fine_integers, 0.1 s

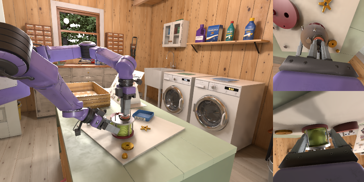R 492 203 52, 66 50 -56, -60 80 0, 80. L 551 211 132, 0 0 -100, 65 -76 0, 15. Base. Camera 651 -466 394, -7 97 -23, 100 8 4
49195,20333,5159,-6966,20780,3675,8003,55104,21086,13162,29496,10800,-36,1496,0,0,0

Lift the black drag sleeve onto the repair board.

49210,20329,5161,-6949,20788,3697,7063,55089,21006,15142,29494,10812,-47,0,18,-1,4
